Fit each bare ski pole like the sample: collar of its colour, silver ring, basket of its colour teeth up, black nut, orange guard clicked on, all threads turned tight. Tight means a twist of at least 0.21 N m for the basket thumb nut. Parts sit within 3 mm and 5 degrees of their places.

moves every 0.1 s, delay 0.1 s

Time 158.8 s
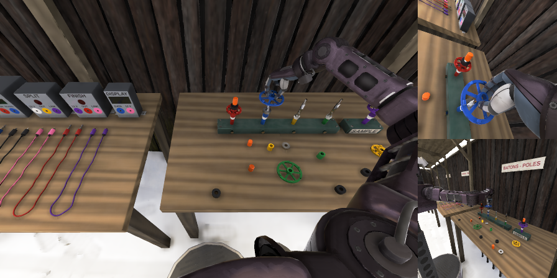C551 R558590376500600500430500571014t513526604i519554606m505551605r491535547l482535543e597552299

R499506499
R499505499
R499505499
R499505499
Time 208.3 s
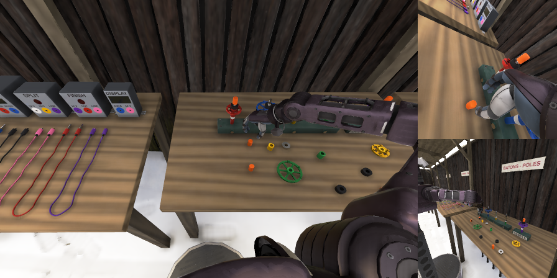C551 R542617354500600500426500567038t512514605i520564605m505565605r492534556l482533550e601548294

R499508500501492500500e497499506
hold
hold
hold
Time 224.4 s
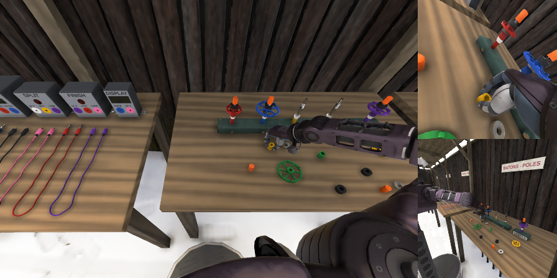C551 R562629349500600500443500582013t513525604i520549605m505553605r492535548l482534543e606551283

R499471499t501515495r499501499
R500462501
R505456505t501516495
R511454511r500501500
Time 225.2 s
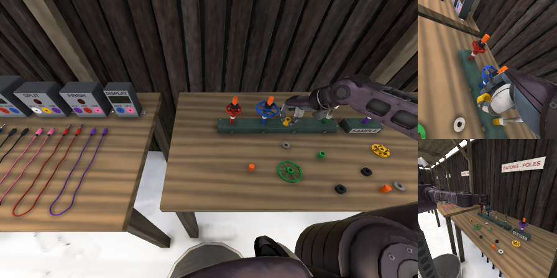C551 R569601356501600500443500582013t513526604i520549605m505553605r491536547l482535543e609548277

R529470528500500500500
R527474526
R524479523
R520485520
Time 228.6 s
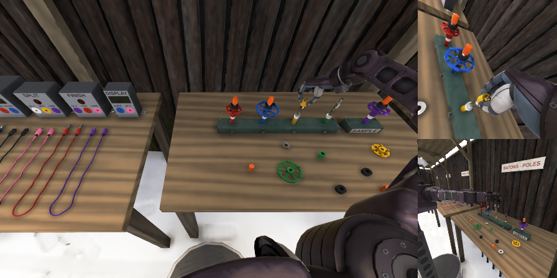C551 R590597375500600500443500582013t513526604i520549605m505553605r491536547l482535543e602547292

R499505499
R498505499
R498505499t500515495
R499505499
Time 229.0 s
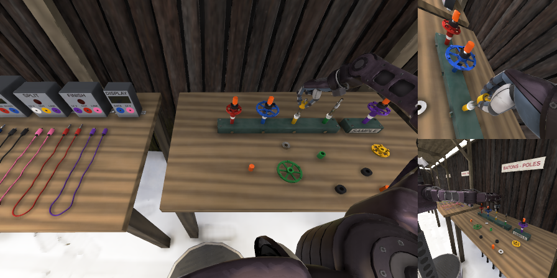C551 R590599375500600500443500582013t513526604i520549605m505553605r491536547l482535543e602547292

R499505499
R499505499
R499505499
R499506499
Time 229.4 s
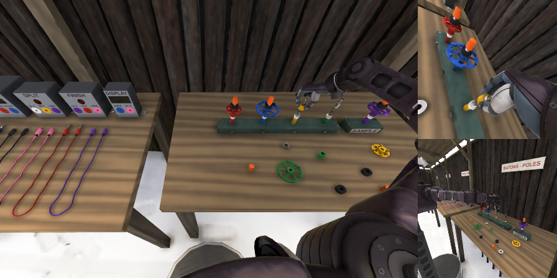C551 R590601375500600500443500582013t512526604i520549605m505553605r491536547l482535543e602548292

R499506499
R499505500
R499505499
R499505499
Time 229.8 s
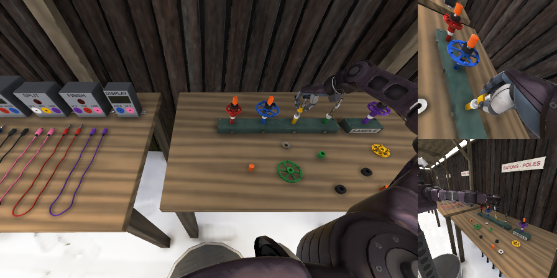C551 R590604375500600500443500582013t512526604i520549605m505553605r491536547l482535543e601548292

R499506499
R499505500
R499505499
R499505499
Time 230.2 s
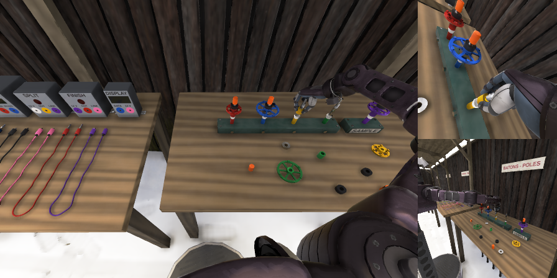C551 R590606375500600500443500582013t512526604i520549605m505553605r491536547l482535543e601549293

R499506499t502515495m500492496
R499505500
R499505500
R499505499
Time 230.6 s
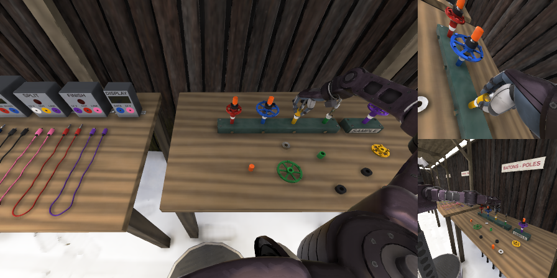C551 R590609375500600500443500582013t512525604i520549605m506553605r491536547l482535543e601550293

R499505499
R499505499
R499499499
hold
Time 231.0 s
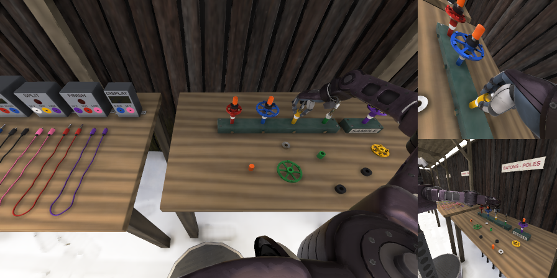C551 R590610376500600500443500582013t512525604i520548605m506553604r491536547l482535543e601550294

hold
hold
hold
hold
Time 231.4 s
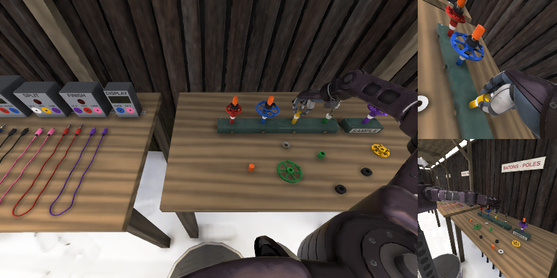C551 R590610375500600500443500582013t512525604i520549605m506553604r491536547l482535542e601550293

Rt502512496i499494498m499495498
R499497499t501504499i500498499m500498499
R499490499t500499500i500501500m500501500
R498481499t500497500i500503500m501503500
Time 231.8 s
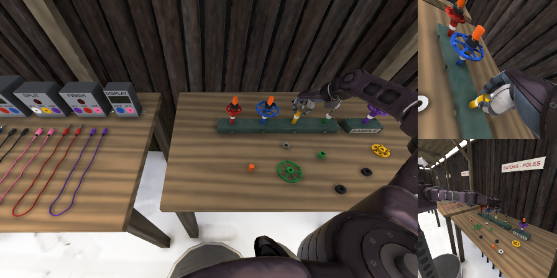C551 R590609375500600500443500582014t512525604i520549605m505553604r491536547l482535543e601550293

R498469498t500495500i500505500m500505500
R497462495t500483500i501521500m500518501r500498502l500499503
R494466487t500485500i500519500m500514501r500499502
R489479477t500489500r500498506l501498505
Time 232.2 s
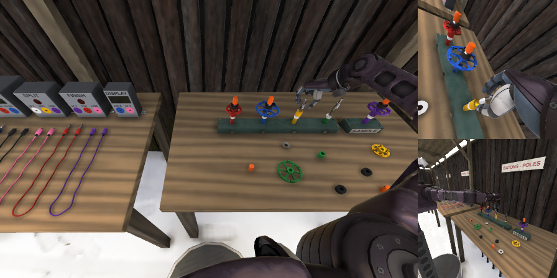C551 R589598374500600500443500582027t512519604i520556605m506560605r491536547l482535543e602548291

R484496466t500497500r500500504l500499502
R481512459i500501500r500499503
R482528462r500500502l500500501
R484540469m499500500
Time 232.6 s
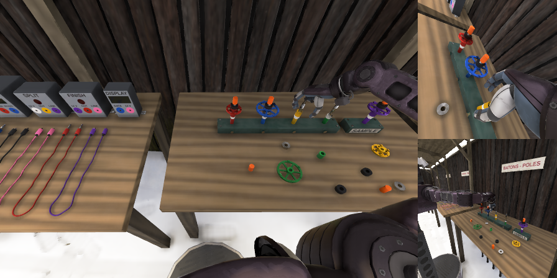C551 R583597360501600501443500582049t512508604i520570605m506570605r492534552l481533547e608547279

R489546479r500500502
R493546487r500500502l501500501
R496541493l501500501
R497534496l500500501
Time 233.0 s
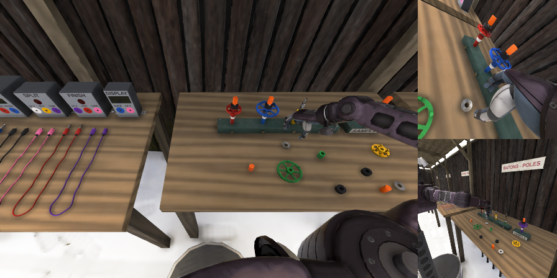C551 R579615352500600500443500582049t512509605i520570605m505570605r492534555l482533548e610548274

R498525498l500500502
R498518499
R499509499
hold
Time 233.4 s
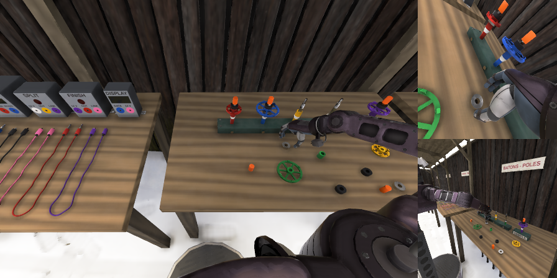C551 R579625352500600500443500582049t512509605i520570605m505570605r492534555l482533550e608549278

hold
hold
hold
R499506500t500505500i500495500m500495500
R499513500
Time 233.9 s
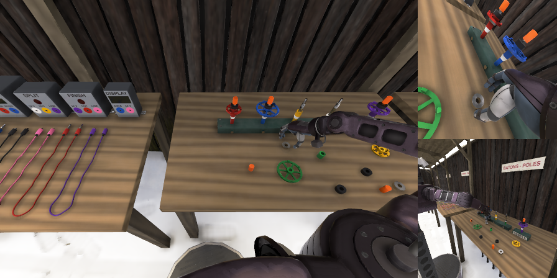C551 R579626352500600500443500582049t512509605i520570605m505570605r492534555l482533550e608549278

R499515500i500495500m500495500
R499512500t500504500i500495500m500495500
Rt500504500i500495500m500495500
R499501499t500504500i500495500m500495500
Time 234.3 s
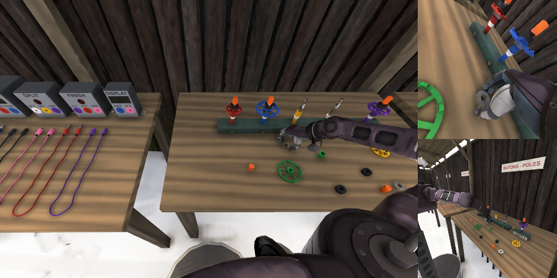C551 R579631352500600500443500582037t512514605i520564605m505563605r492534555l482533550e607550280

R499500499t500504500i500495500m500495500
Rt500505500i500495500m500495500
Ri500495500m500495500
Rt500506500i500495500m500495500
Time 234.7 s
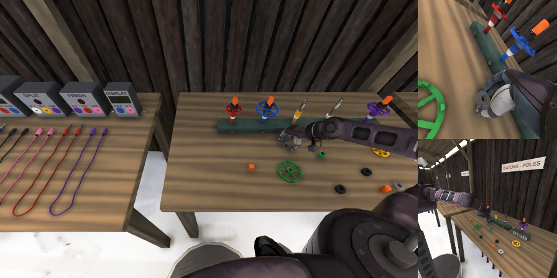C551 R579632352500600500443500582029t512517605i520558605m505558605r492534555l482533550e607551281

Rt500501500i500497500m500495500
Rt501505499i499499500m500499499
Rt501513497i499496499m500496498r500500498l500500498
Rt502520495i499493498m500494497l501500498
Rt502520495i499492498m500492497r500500497
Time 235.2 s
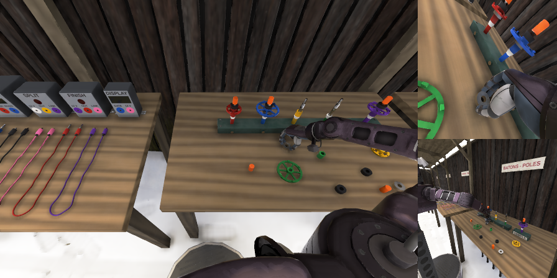C551 R579631352500600500443500582025t512518605i520556606m505555605r492534555l482533550e607551281

Rt502520495i499490497m500491497l501500498
R499498500r500500498
R499490500r500500498l500500498
R499478500r500500498l500500498
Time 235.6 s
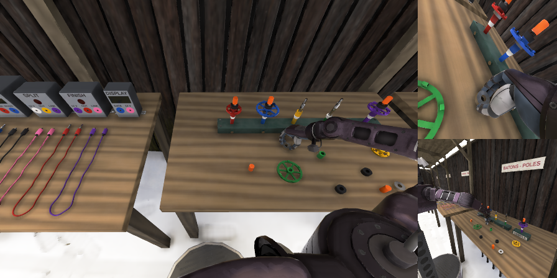C551 R579631352500600500443500582023t513520605i521556605m505554605r492534552l483533547e607550281

R499464501
R500454504r500500498l500500498
R502448508
R504446512e501499495
